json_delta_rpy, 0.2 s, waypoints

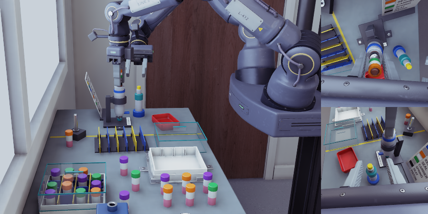R 516 -126 152, 12 82 -56, 99 -15 -1, 46. L 577 -24 153, 0 0 -100, -34 -94 1, 31. Base. Camera 608 1309 528, -12 -94 -33, -99 12 3

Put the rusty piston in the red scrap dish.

{"right": {"position": {"x": 22.6, "y": -5.6, "z": 14.8}, "rotation": {"roll": 7.9, "pitch": -1.5, "yaw": 1.5}, "grip": 0.32}, "left": {"position": {"x": 0.5, "y": -0.2, "z": -0.1}, "rotation": {"roll": 0.1, "pitch": 0.1, "yaw": 0.0}, "grip": 0.00}, "base": {"forward": 0.1, "left": -0.1, "turn_left": 0.0}}
